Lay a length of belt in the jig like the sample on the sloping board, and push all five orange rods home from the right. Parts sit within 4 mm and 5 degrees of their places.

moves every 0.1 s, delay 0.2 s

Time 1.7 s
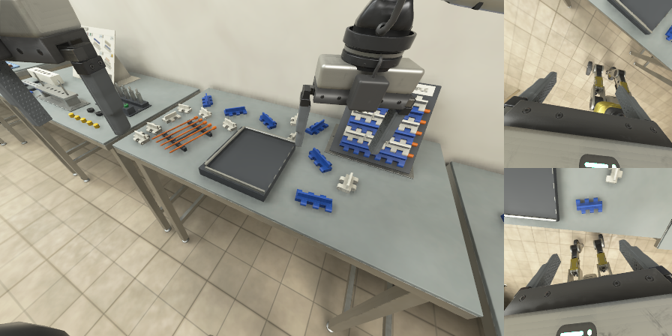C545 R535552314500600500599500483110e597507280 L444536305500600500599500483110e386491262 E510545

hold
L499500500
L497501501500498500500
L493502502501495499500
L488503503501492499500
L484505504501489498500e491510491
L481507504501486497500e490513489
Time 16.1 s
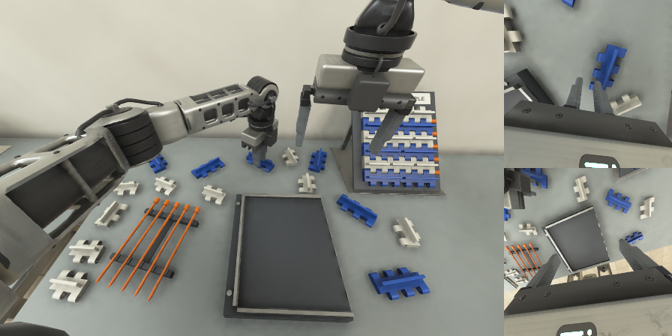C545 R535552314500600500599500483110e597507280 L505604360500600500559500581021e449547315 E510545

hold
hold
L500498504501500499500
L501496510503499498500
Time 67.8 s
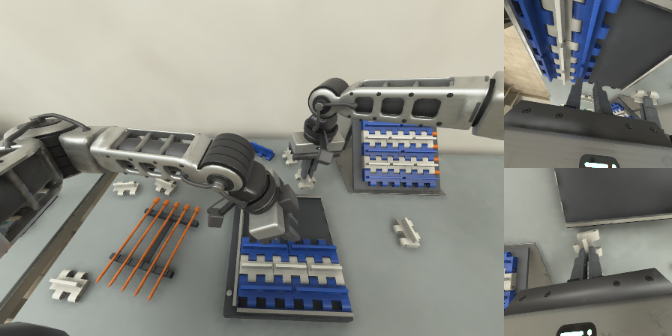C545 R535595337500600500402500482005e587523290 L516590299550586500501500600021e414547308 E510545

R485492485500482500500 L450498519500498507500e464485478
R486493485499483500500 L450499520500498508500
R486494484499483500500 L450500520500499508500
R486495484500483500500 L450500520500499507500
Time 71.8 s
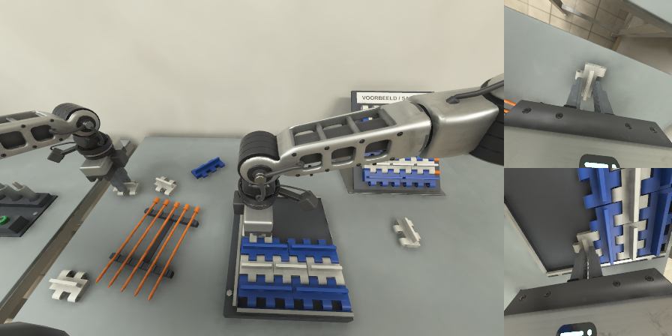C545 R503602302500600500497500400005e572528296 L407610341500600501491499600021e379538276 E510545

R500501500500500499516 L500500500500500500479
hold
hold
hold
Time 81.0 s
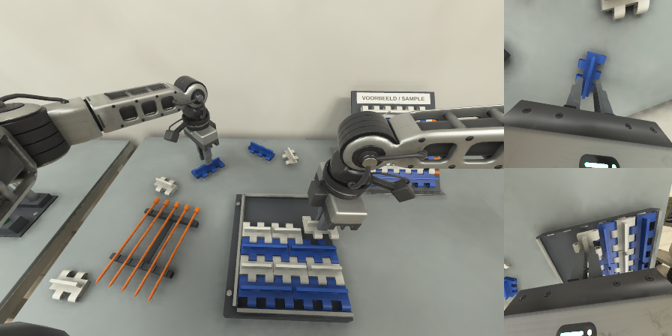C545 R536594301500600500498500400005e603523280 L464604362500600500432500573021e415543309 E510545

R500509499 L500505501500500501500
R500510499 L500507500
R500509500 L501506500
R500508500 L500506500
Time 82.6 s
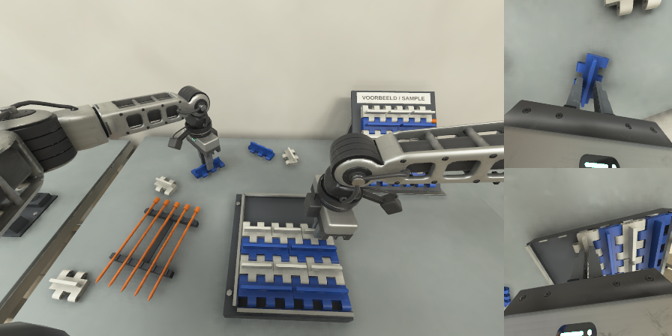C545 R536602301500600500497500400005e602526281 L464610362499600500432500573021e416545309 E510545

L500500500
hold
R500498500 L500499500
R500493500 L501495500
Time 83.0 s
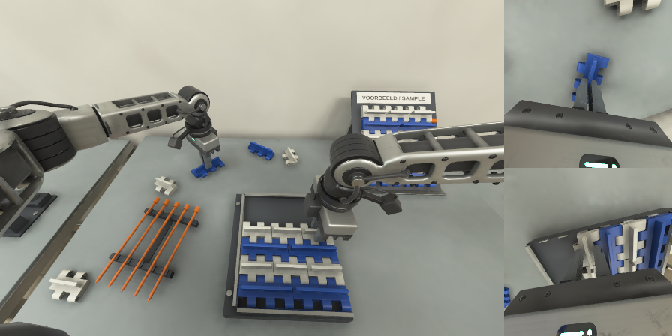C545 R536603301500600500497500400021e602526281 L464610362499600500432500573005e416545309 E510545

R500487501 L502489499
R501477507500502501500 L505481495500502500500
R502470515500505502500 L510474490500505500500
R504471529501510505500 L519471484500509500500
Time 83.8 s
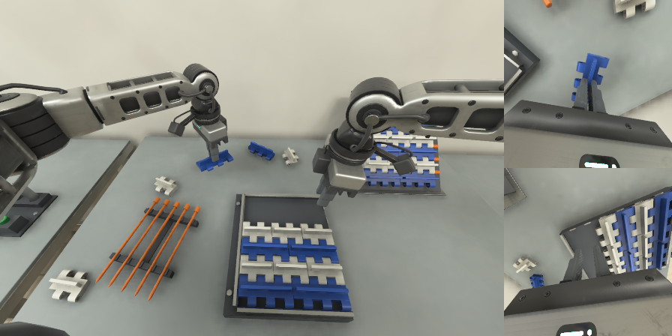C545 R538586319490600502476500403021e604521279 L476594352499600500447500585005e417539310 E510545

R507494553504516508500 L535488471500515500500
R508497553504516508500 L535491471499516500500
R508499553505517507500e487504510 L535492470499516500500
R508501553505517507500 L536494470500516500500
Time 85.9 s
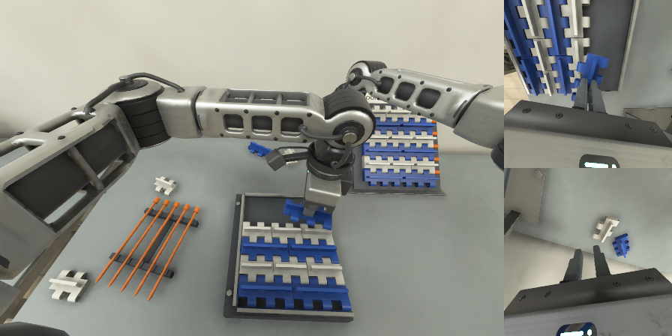C545 R547590377474591531424500435021e585533292 L529589307499600500527500596005e458537315 E510545

B500500550
R498500500 L498500501 B500500557
R499500500 B500500557
B500500548
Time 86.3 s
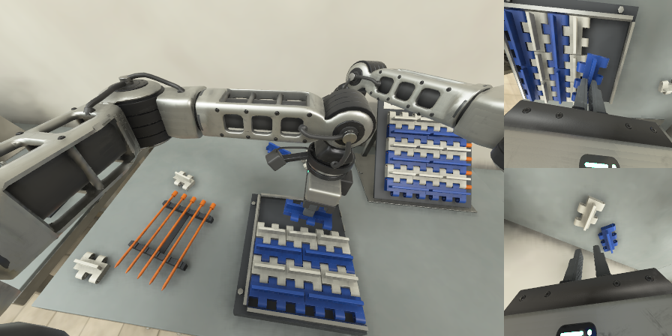C545 R547590377474591531424500435021e585533292 L529589307499600500527500596005e458537315 E510545

B500500533
L501500499 B500500515
R503500500 L502500499
hold
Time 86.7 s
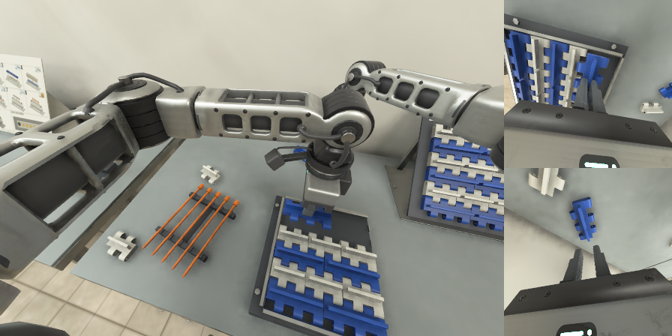C545 R547590377474591531424501435021e585533292 L529589307499600500527500596005e458537315 E510545

hold
hold
R500504500 L500501500
R502510499 L501504500
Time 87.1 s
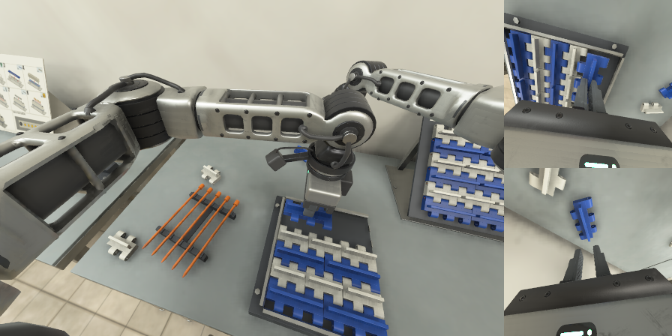C545 R547590377474591531424501435021e585533292 L530589307499600500527500596005e459537315 E510545

R502518499 L501507499
R502524499500501500500 L501509499500501500500
R501522500 L501509499
R501518500 L500507500
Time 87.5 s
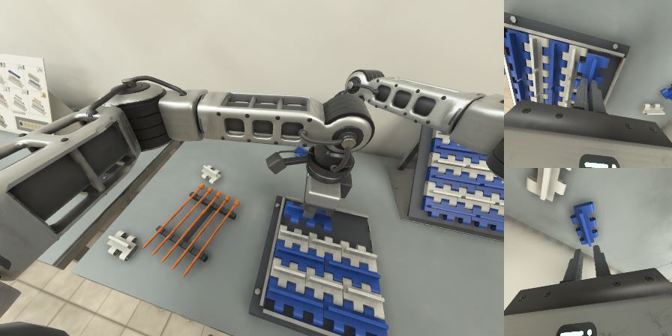C545 R548597377474591531424501435021e585537292 L530592306499600500528500596005e459539315 E510545

R501511500 L500504500
R500505500
R500501500
L500500500
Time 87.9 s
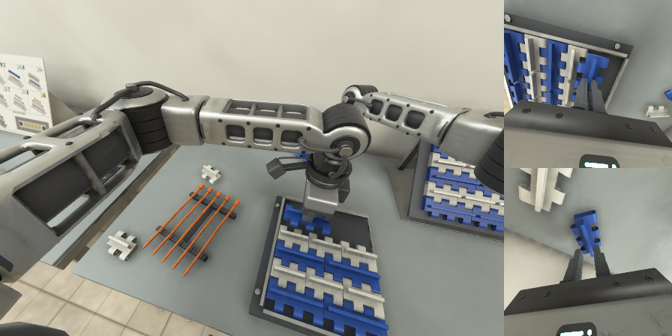C545 R548603377474591531424501435021e584540292 L530594306499600500528500596005e459540315 E510545

hold
hold
R499503500 L499504501
R497506501499499500500 L498508501500499500500
R497507501 L498510501
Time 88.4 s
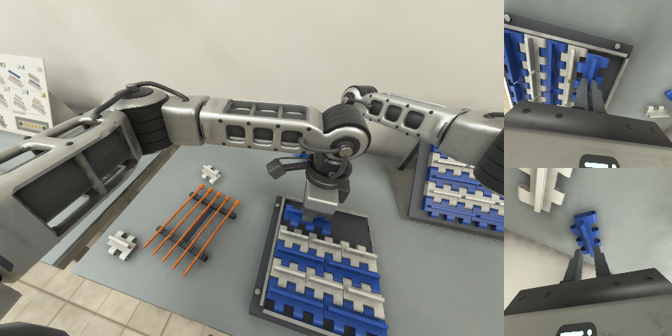C545 R548603377474591531424501435021e584540292 L530595307499600500528500596005e459540315 E510545

R498506500 L499510500
R500506499 L500508500
R500505500 L500506500
R500505500 L500505500
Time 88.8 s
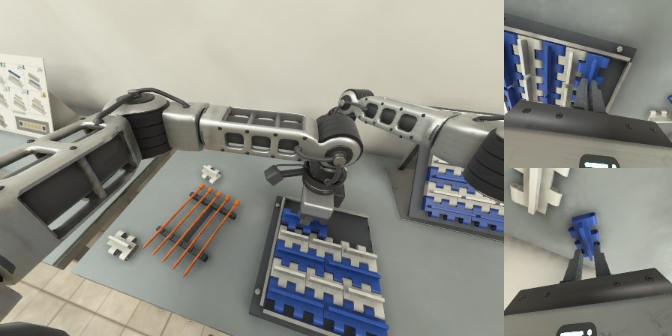C545 R547606377474592530424500435021e582542292 L529599307499600500527500596005e458542315 E510545

R500504500 L500504500
R500504500 L500505500
R500503500 L500505500
R500503500 L500504500
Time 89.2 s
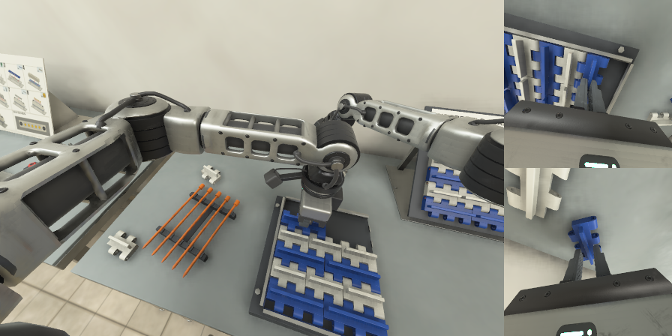C545 R547608377474592530424500435021e582543292 L529601307499600500527500596005e458543315 E510545

R500502500 L500503500
L500502500
R500501500
hold
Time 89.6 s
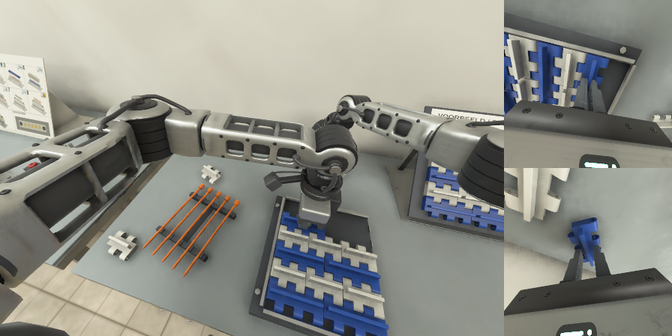C545 R547609377474592530424500435021e581543292 L529602307499600500527500596005e458544314 E510545

R500500500
R500500500500500500479 L500501500500500500516
hold
R500500500
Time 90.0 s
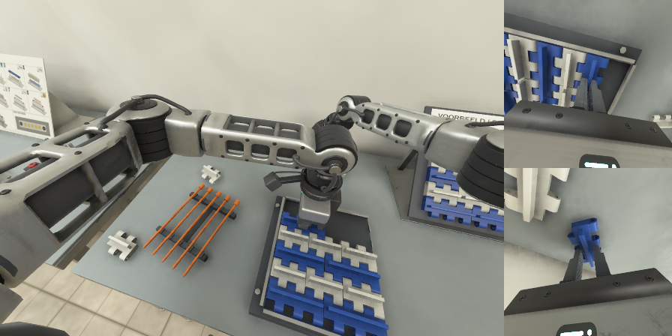C545 R547609377474592530424500435005e581543292 L529603307499600500527500596020e458544314 E510545

hold
R500499500 L500499500
R500495500 L500494500
R500489498 L499488500
R501482492500498500500 L496484503500501500500
R501476484500496500500 L491481507500502500500
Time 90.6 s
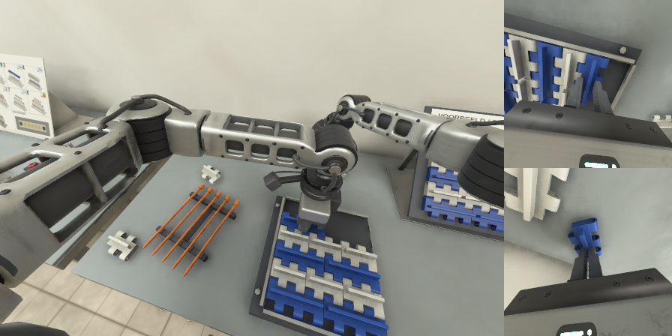C545 R547608377474592530424500435005e582542292 L529601307499600500527500596021e458543315 E510545

R502474473500494500500 L481483515500503500500
R503476463500492500500 L470487523500505500500
R503481457500491501500 L464491528500506500500
R503485455499490500500 L461493530500507500500
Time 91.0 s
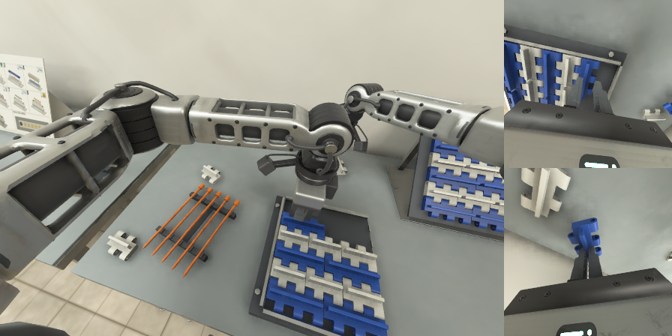C545 R548597368472592529429501430005e596535286 L523594312499600500531500595021e449539316 E510545

R503489454499490500500 L461496530500507500500
R502491454499490500500 L460499531500507500500
R503493453499489500500e524492473 L460501531500507500500
R503494453499489500500 L461502531500507500500
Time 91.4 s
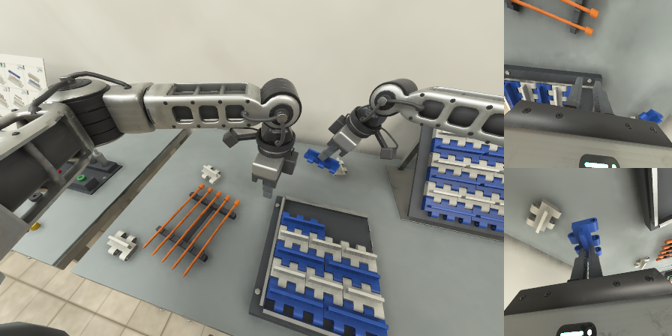C545 R550591348468592525440501420005e610531274 L506591325500600500541500591021e432537315 E510545

R503496452499489500500 L461504530500507501500
R503498452500489500500 L461506530500507501500
R503500452500489500500 L461508530500507500500
R504502453499490500500 L461510530500507500500
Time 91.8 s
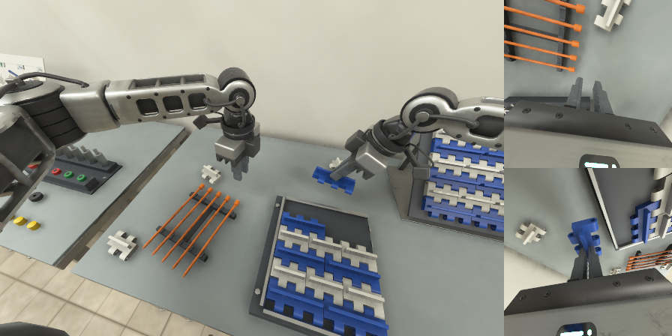C545 R551589327465592519454501411005e619530261 L488592338500600500550500586021e420537312 E510545

R503504457499491500500 L465514528500506500500
R503506463499491500500 L470517524500505500500
R502508472499493500500 L479518516500504500500
R501509481499496500500 L487516509
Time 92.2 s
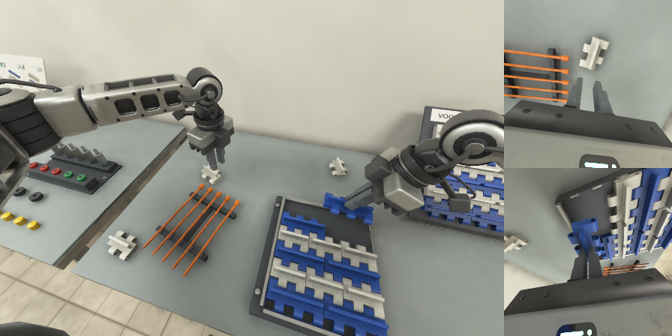C545 R552590307463592514467501406005e625531249 L472598351500600500559500581021e413539309 E510545

R501507490500498500500 L494511504501501501500
R501504497 L499506502
L501502500500500500500
hold
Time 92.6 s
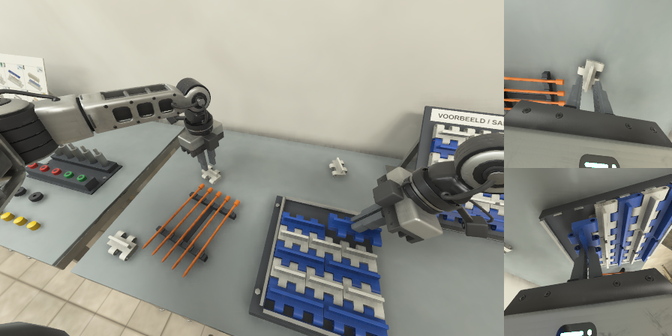C545 R553593300462592511472501404005e626532245 L467604355500600500561500579021e412541308 E510545

hold
R500504500 L501502500
R500508500 L502505500500501500500
R500510500499500501500 L502507500
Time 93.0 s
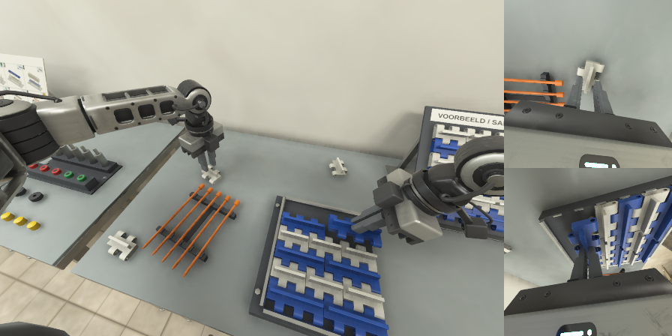C545 R553593300462592511472501404005e626533245 L467604355500600500561500579021e413541308 E510545

R500509500e499498503 L501506500
R500508500e499499502 L500506500
R500506501 L500506500
R499505500 L500505500
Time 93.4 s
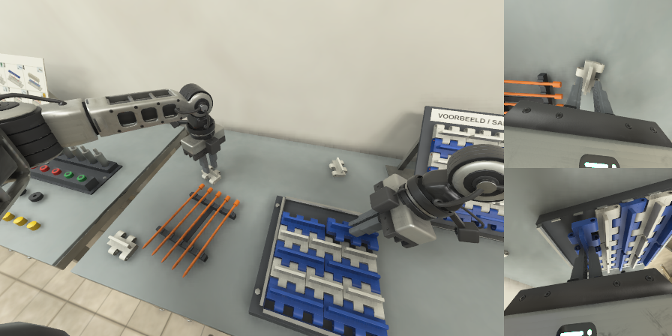C545 R553597300461592510472499404005e626533246 L468607355500600500562500579021e413543308 E510545

R499504500 L500504500
R499505500 L500504500
R500505500 L500503500
R501504500 L500503500
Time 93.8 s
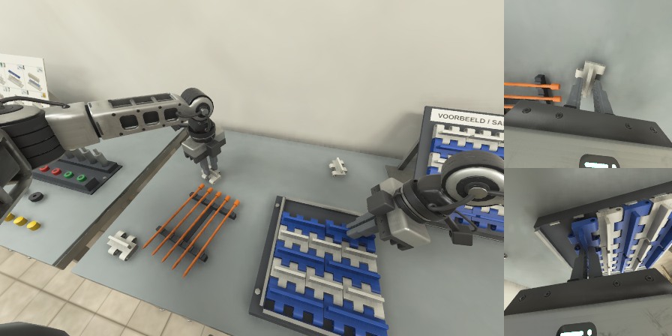C545 R553600300461592511472499404005e626534247 L468609355500600500562500579021e414544308 E510545

R501503500
R500502500 L500501500
hold
hold
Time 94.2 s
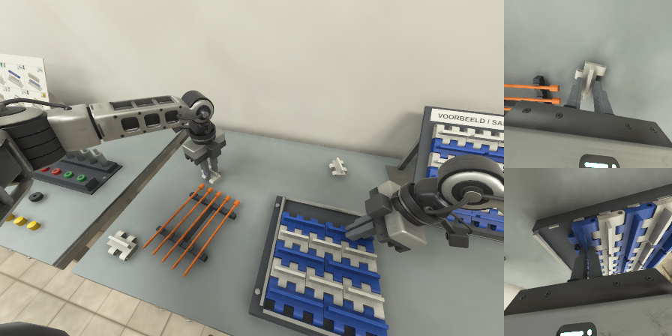C545 R553601300461592511472499404005e626534247 L468610355500600500562500579021e414544308 E510545

R500501500500500500516 L500500500500500500479
hold
R500500500
hold
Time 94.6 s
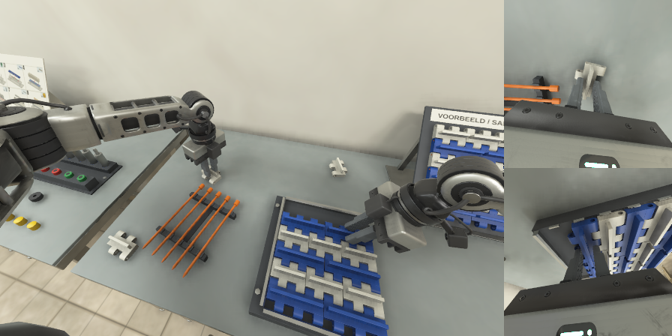C545 R553602300461592511472500404021e626534247 L468610355500600500562500579005e414544308 E510545

R500496500 L500498500
R500491500 L500495500
R501485503500502499500 L501490499
R502480509500505499500 L504485498500499500500
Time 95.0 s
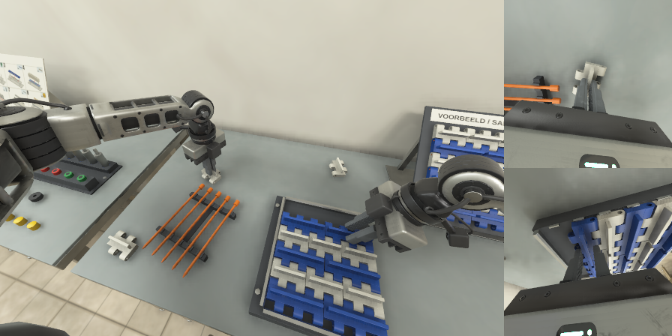C545 R553600300461592511472500404021e626534246 L468609355500600500562500579005e413544308 E510545

R504480516500509499500 L510481494500498500500
R507484524499514498500 L518479489500497500500
R508489529499517498500 L523480485500496500500
R508492530499517497500 L527483483500495500500
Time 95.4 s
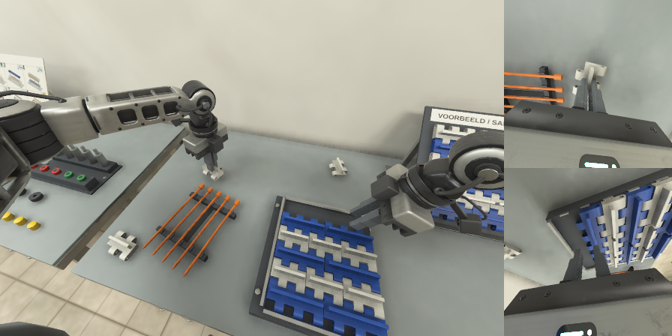C545 R555592307465592515459500409021e625531249 L472601352500600500559500580005e414541309 E510545

R508494530499517497500e492492518 L529486482500495500500
R508496530498518498500 L531488481500495500500
R508498529498518498500 L531491481499494500500
R508499529499518498500 L531493481499494500500
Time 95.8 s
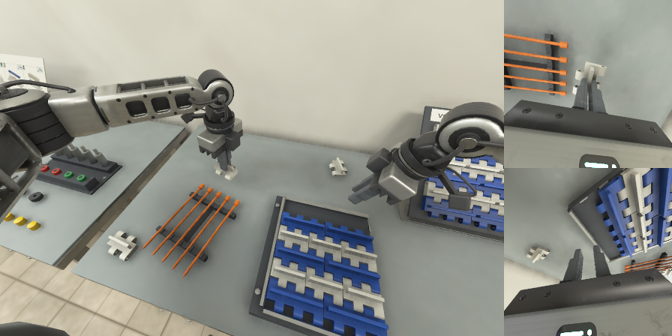C545 R558589320474594521436500423021e622529256 L485595344500600501553500585005e420539312 E510545

R508500530499518498500 L531493480500495500500
R509501529498517498500 L531494480500495500500
R509502529498517498500 L531496481500494499500
R508503529498518498500 L532497480500494499500
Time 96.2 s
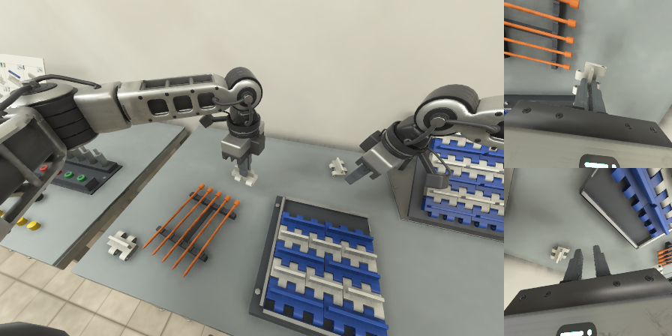C545 R562589333483595524418500443021e617528265 L499592335500600500545500589005e430538315 E510545

R508504528498518499500 L532498480500494500500
R508506528498517499500 L531499480500494500500
R508508528498517499500e481499521 L531500481500495500500
R508510528498518499500 L530501481500495500500e527499500
